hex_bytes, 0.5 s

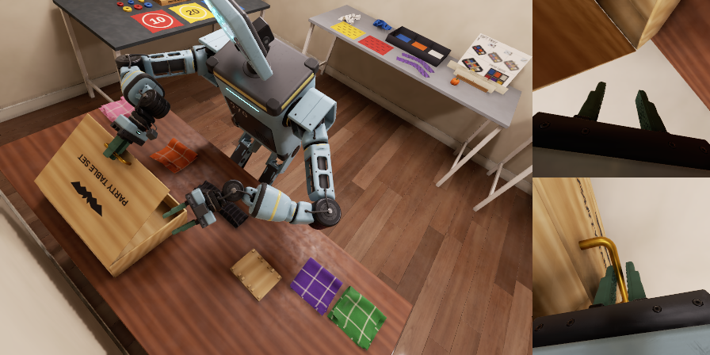R -356 727 617, -55 54 -64, -34 -84 -42, 16. L -139 797 436, -83 29 -48, 55 61 -57, 46. Base. Camera 1005, 15 76 63, 98 -19 0

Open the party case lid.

7FD90E8428788017FFDCA76C7D78F197A759A3C944800800800
